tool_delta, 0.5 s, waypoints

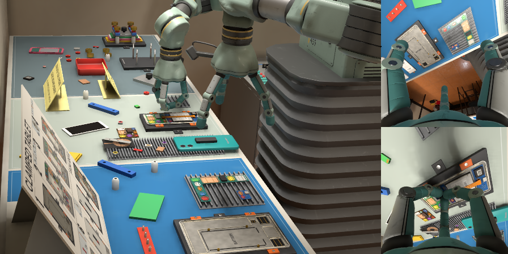R -25 659 1678, 0 100 -1, 69 0 -72, 5, tips 0 -13 133, 5 3 132, -12 7 133. L 109 474 1204, 0 100 0, -22 0 97, 142, tips 0 82 147, 71 -41 147, -71 -41 147. Base. Camera 696, 2 39 92, 100 -6 0

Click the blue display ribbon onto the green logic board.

R500500509500501500495t500505496i492496494m507496494 L500500500500500500500 B500500500
